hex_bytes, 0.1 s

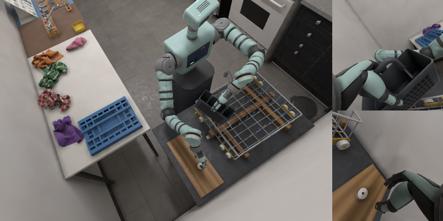R 87 1105 214, -14 99 -9, 50 -1 -87, 45, tips 13 11 105, 20 68 105, 5 69 105. L 192 921 481, -27 96 3, 58 14 80, 70, tips 13 2 105, 20 -81 105, 5 -81 106. Base. Camera 2101, -9 89 44, 100 10 0

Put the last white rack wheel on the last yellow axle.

85A8308B37FB7377E971C8008008008008008008008008007F887680979A79C8BD503800800800800800800800800800800800800
